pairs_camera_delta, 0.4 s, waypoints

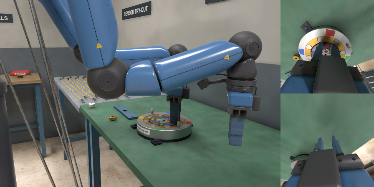R 240 111 588, 0 97 23, -31 21 -93, 31. L 126 89 831, 0 97 22, -31 21 -93, 32. Base. Camera 1188, 0 -97 -23

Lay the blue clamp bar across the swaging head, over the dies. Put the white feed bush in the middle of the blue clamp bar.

R: position x=-6 y=-7 z=+7 rotation rx=+0.0 ry=-2.3 rz=-0.5 grip=+27 | L: position x=-6 y=-21 z=+0 | base forward=+0 left=+0 turn_left=+0.0
